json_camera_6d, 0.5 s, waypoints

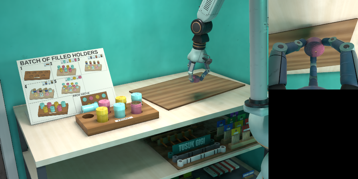R 293 -57 1587, -3 90 43, -99 -8 9, 44, tips 0 -27 146, 27 16 146, -27 16 146. Base. Camera 602, -5 -94 -33
{"arm": {"position": [0.293, -0.057, 1.587], "rotation": [-0.113, 0.421, -0.900, -0.993, -0.078, 0.088], "gripper": 0.044, "thumb": [0.000, -0.027, 0.146], "index": [0.027, 0.016, 0.146], "middle": [-0.027, 0.016, 0.146]}, "base": [0.000, 0.000, 0.000]}

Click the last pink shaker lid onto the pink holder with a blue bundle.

{"arm": {"position": [0.290, -0.042, 1.551], "rotation": [-0.109, 0.416, -0.903, -0.993, -0.082, 0.082], "gripper": 0.029, "thumb": [0.000, -0.011, 0.139], "index": [0.005, 0.005, 0.137], "middle": [-0.005, 0.003, 0.136]}, "base": [0.000, 0.000, 0.000]}
